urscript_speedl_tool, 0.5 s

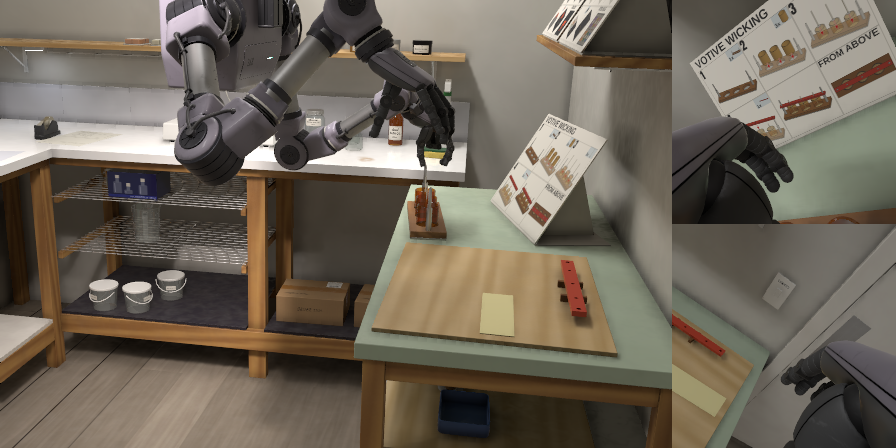R 125 208 1249, 0 100 0, 97 0 -25, 96, tips 15 -12 123, 26 105 124, 5 106 125, -16 106 122, -40 102 103. L 265 405 1991, 0 100 0, -94 0 -35, 46, tips 15 -16 124, 23 -77 125, 5 -78 125, -11 -41 66, -27 -38 59. Base. Camera 571, 1 28 96, 100 -2 0

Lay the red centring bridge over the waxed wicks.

speedl(in_tool([0.000, 0.000, 0.000, 0.00, 0.00, 0.00]), a=5) # right
rq_move(0) # right
set_thumb([0.000, 0.000, 0.000]) # right
set_index([0.000, 0.000, 0.000]) # right
set_middle([0.000, 0.000, 0.000]) # right
set_ring([0.000, 0.000, 0.000]) # right
set_little([0.000, 0.000, 0.000]) # right
speedl(in_tool([0.000, 0.001, 0.001, 0.00, 0.00, 0.00]), a=5) # left
rq_move(132) # left
set_thumb([0.000, 0.000, 0.000]) # left
set_index([0.000, 0.000, 0.000]) # left
set_middle([0.000, 0.000, 0.000]) # left
set_ring([0.000, 0.000, 0.000]) # left
set_little([0.000, 0.000, 0.000]) # left
set_base([0.025, -0.119, -0.350])
